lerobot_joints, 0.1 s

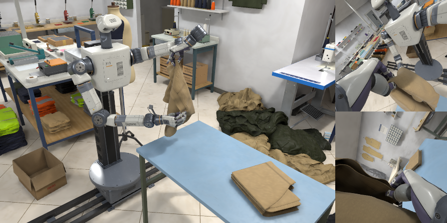R joints 22 -6 -40 75 -148 -5 -105, 601 187 959, 23 95 22, 97 -24 -1, 0, tips 16 39 126, 22 53 126, 4 48 125, -13 47 122, -28 49 110. L joints 109 35 -82 63 146 -115 -80, 505 190 1252, -9 -11 -99, 67 73 -14, 0, tips 16 -33 123, 21 -47 125, 3 -44 124, -12 -47 122, -28 -88 110. Torso joints 699. Base. Camera 1644 -830 1725, -68 57 -46, 65 76 0
{"right_j1.pos": 21.7, "right_j2.pos": -6.2, "right_j3.pos": -40.2, "right_j4.pos": 74.7, "right_j5.pos": -148.3, "right_j6.pos": -4.9, "right_j7.pos": -104.5, "right_grip.pos": 0, "right_thumb_x.pos": 16.5, "right_thumb_y.pos": 39.2, "right_thumb_z.pos": 125.9, "right_index_x.pos": 22.5, "right_index_y.pos": 52.5, "right_index_z.pos": 126.3, "right_middle_x.pos": 4.1, "right_middle_y.pos": 48.0, "right_middle_z.pos": 125.4, "right_ring_x.pos": -12.7, "right_ring_y.pos": 47.2, "right_ring_z.pos": 121.8, "right_little_x.pos": -28.0, "right_little_y.pos": 48.7, "right_little_z.pos": 109.5, "left_j1.pos": 109.1, "left_j2.pos": 35.2, "left_j3.pos": -81.6, "left_j4.pos": 62.9, "left_j5.pos": 145.7, "left_j6.pos": -115.3, "left_j7.pos": -80.3, "left_grip.pos": 0, "left_thumb_x.pos": 16.4, "left_thumb_y.pos": -33.1, "left_thumb_z.pos": 123.1, "left_index_x.pos": 21.4, "left_index_y.pos": -46.9, "left_index_z.pos": 124.5, "left_middle_x.pos": 3.1, "left_middle_y.pos": -44.0, "left_middle_z.pos": 123.9, "left_ring_x.pos": -12.2, "left_ring_y.pos": -47.3, "left_ring_z.pos": 122.1, "left_little_x.pos": -27.5, "left_little_y.pos": -87.6, "left_little_z.pos": 109.7, "t1.pos": 699.3, "forward.pos": 0.0, "left.pos": 0.0, "turn_left.pos": 0.0}

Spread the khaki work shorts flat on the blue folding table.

{"right_j1.pos": 20.7, "right_j2.pos": -4.1, "right_j3.pos": -36.7, "right_j4.pos": 82.1, "right_j5.pos": -148.0, "right_j6.pos": 4.6, "right_j7.pos": -107.0, "right_grip.pos": 0, "right_thumb_x.pos": 20.1, "right_thumb_y.pos": 80.0, "right_thumb_z.pos": 104.9, "right_index_x.pos": 18.3, "right_index_y.pos": 29.3, "right_index_z.pos": 115.8, "right_middle_x.pos": 4.9, "right_middle_y.pos": 38.7, "right_middle_z.pos": 120.4, "right_ring_x.pos": -12.6, "right_ring_y.pos": 47.9, "right_ring_z.pos": 121.8, "right_little_x.pos": -27.9, "right_little_y.pos": 48.6, "right_little_z.pos": 109.5, "left_j1.pos": 109.0, "left_j2.pos": 35.4, "left_j3.pos": -81.6, "left_j4.pos": 62.8, "left_j5.pos": 145.4, "left_j6.pos": -115.2, "left_j7.pos": -80.3, "left_grip.pos": 0, "left_thumb_x.pos": 19.5, "left_thumb_y.pos": -63.5, "left_thumb_z.pos": 109.2, "left_index_x.pos": 18.2, "left_index_y.pos": -29.1, "left_index_z.pos": 115.4, "left_middle_x.pos": 5.3, "left_middle_y.pos": -38.0, "left_middle_z.pos": 119.9, "left_ring_x.pos": -12.1, "left_ring_y.pos": -47.9, "left_ring_z.pos": 121.9, "left_little_x.pos": -27.4, "left_little_y.pos": -88.3, "left_little_z.pos": 109.8, "t1.pos": 699.8, "forward.pos": 0.0, "left.pos": 0.0, "turn_left.pos": 0.0}
